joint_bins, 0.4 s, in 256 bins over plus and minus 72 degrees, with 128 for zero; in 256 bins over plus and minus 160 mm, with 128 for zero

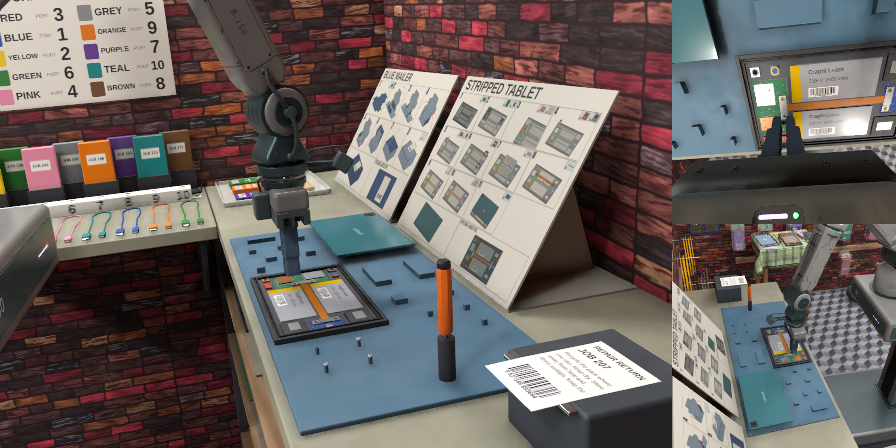R joints -21 44 -1 113 2 24 15, 494 160 40, 0 0 -100, 6 -100 0, 6. Torso joints 571. Base. Camera 405 -748 359, 17 95 -28, 98 -19 -8

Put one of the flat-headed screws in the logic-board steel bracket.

128 129 128 127 128 128 128 15 128 128 128 128
